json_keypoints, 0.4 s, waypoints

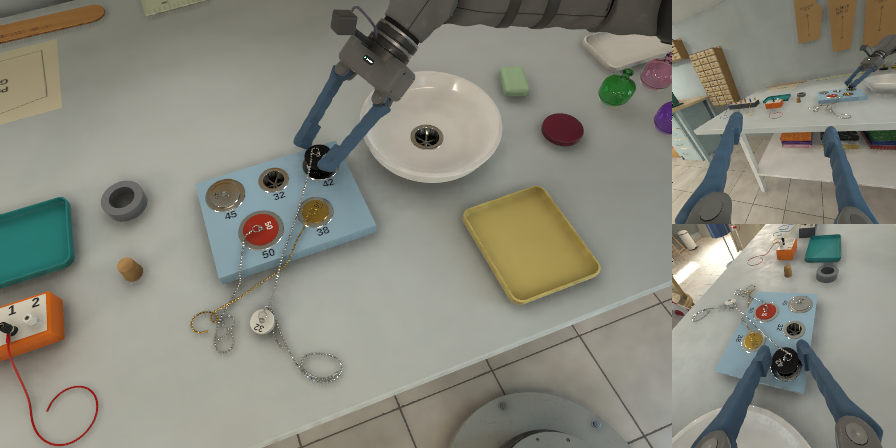R 637 -287 57, 44 65 -61, 83 -56 0, 40. L 489 322 147, 77 -64 -7, -61 -70 -35, 124. Camera 472 110 572, 18 -47 -86, -96 -28 -4
{"right": {"points": [583.4, -364.8, 130.5, 611.9, -269.6, 56.9, 661.7, -303.4, 57.0]}, "left": {"points": [397.0, 398.3, 155.8, 445.0, 271.3, 121.8, 533.5, 372.8, 172.9]}}

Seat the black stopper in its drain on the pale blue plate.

{"right": {"points": [582.6, -364.5, 127.5, 614.7, -271.9, 53.8, 656.6, -300.1, 53.8]}, "left": {"points": [397.0, 398.2, 155.8, 445.0, 271.3, 121.7, 533.5, 372.7, 172.7]}}
